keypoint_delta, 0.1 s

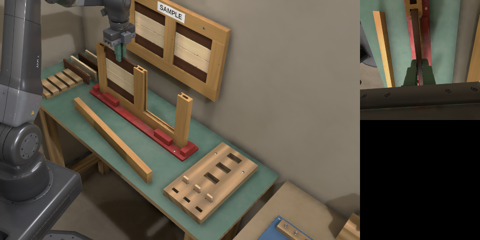R -163 733 1154, 0 100 0, 68 0 73, 11. Base. Camera 973, 5 66 75, 100 -8 0

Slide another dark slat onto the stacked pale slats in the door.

R500502500491499491508500509 B500500500
